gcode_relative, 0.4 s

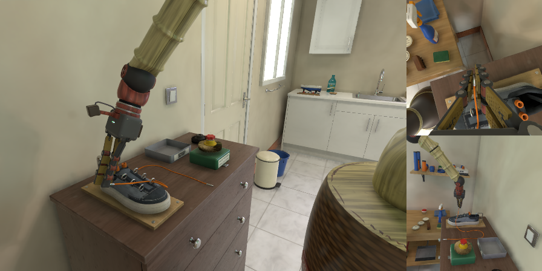R 699 -56 138, 25 33 -91, 80 -60 0, 5. Base. Camera 354 389 440, 18 -92 -33, -98 -20 1

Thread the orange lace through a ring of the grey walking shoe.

G91 G1 X37.1 Y85.8 Z6.9 A-4.5 B3.5 C2.9 S0.0
